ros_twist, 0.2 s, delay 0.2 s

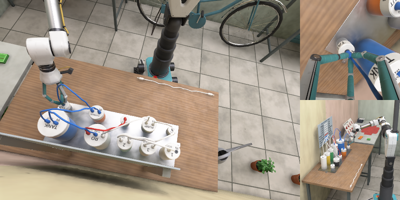R 471 -666 113, 37 -6 -93, 92 -15 37, 6, tips 0 -10 198, 8 6 199, -6 6 199. Base. Camera 808 -358 909, -36 17 -92, 13 98 13

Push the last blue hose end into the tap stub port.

twist: {linear: {x: -0.004, y: -0.006, z: -0.008}, angular: {x: 0.00, y: 0.00, z: 0.00}}
gripper: {position: 0.013}
thumb: {thumb_x: 0.000, thumb_y: -0.006, thumb_z: 0.002}
index: {index_x: 0.006, index_y: 0.003, index_z: 0.004}
middle: {middle_x: -0.008, middle_y: 0.003, middle_z: 0.003}
cmd_vel: {linear: {x: 0.000, y: 0.000}, angular: {z: 0.00}}
